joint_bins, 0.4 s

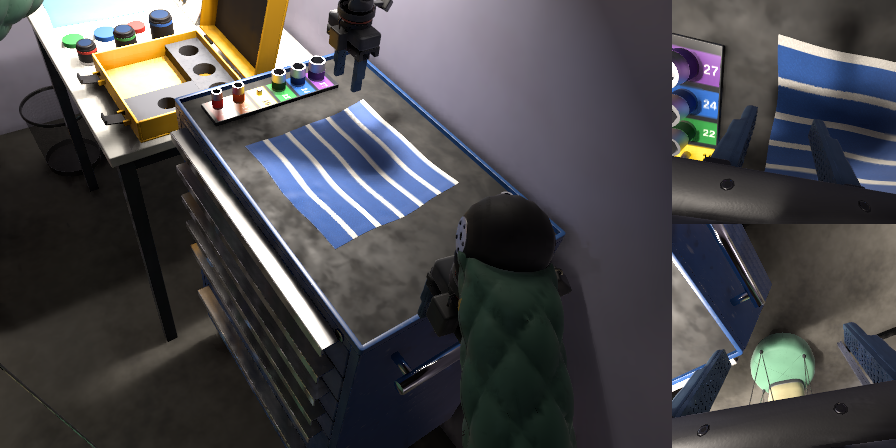R joints 84 45 -73 112 -90 103 -114, 720 -173 1098, 0 0 -100, 0 -100 0, 110. L joints 100 58 -99 91 -85 89 -135, 836 452 1054, -1 0 -100, 22 -98 0, 51. Torso joints 681. Base. Camera 425 -412 1688, 30 59 -75, 93 -35 9

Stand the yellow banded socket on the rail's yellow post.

128 128 128 128 128 128 128 255 126 97 127 111 131 124 142 118 128 128 128 128
